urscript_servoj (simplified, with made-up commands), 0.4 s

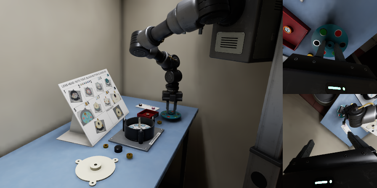R joints 147 -4 -133 104 -30 45 -159, 457 -22 488, 0 0 -100, 0 100 0, 110. L joints 69 16 -111 95 -64 -23 -44, 418 122 42, 0 0 -100, -53 -85 0, 29. Torso joints 926. Base. Camera -455 808 479, 84 -47 -29, -48 -88 2
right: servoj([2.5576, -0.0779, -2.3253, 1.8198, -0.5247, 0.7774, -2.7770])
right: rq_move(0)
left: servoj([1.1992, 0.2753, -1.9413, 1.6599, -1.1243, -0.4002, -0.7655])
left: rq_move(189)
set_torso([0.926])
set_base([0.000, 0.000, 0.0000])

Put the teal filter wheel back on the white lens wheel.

right: servoj([2.5579, -0.0807, -2.3237, 1.8177, -0.5252, 0.7790, -2.7752])
left: servoj([1.2950, 0.4967, -1.9205, 1.9964, -1.2213, -0.4181, -0.6584])
left: rq_move(255)
